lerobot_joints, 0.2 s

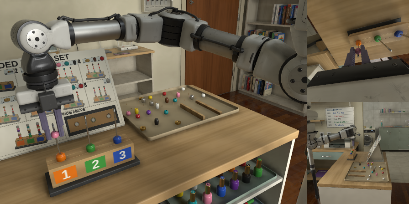R joints -16 102 -90 85 101 -92 101, 539 487 142, 2 -1 -100, 0 -100 1, 18. Torso joints 655. Base. Camera -18 516 426, 81 -44 -39, -49 -87 -3
{"j1.pos": -15.7, "j2.pos": 102.0, "j3.pos": -89.8, "j4.pos": 85.1, "j5.pos": 101.1, "j6.pos": -91.9, "j7.pos": 100.7, "grip.pos": 16, "t1.pos": 655.4, "forward.pos": 0.0, "left.pos": 0.0, "turn_left.pos": 0.0}

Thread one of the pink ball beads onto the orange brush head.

{"j1.pos": -15.5, "j2.pos": 99.9, "j3.pos": -92.4, "j4.pos": 86.3, "j5.pos": 99.2, "j6.pos": -89.0, "j7.pos": 101.2, "grip.pos": 12, "t1.pos": 654.2, "forward.pos": 0.0, "left.pos": 0.1, "turn_left.pos": 0.0}
